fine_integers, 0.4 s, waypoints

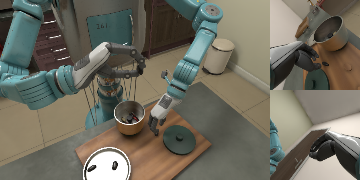R 529 -97 378, 31 87 -39, 7 39 92, 13, tips 15 34 124, 23 61 125, 6 61 125. L 526 2 70, 7 -1 -100, -30 95 -3, 20, tips 15 -29 125, 24 -64 125, 7 -64 126. Base. Camera 818 -258 633, -62 34 -70, 47 88 0
52934,-9702,37839,3331,24254,15828,1255,1503,3351,12407,2321,6128,12498,631,6084,12532,52562,169,7007,-4653,30357,-368,1986,1505,-2946,12466,2391,-6448,12548,662,-6416,12576,0,0,0

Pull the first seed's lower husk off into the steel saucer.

52933,-9704,37846,3329,24253,15831,0,1530,3839,12370,2343,5957,12470,624,5852,12436,52370,284,6562,2078,30278,-538,1975,1500,-2966,12497,2436,-6390,12590,660,-6424,12574,-3,4,0
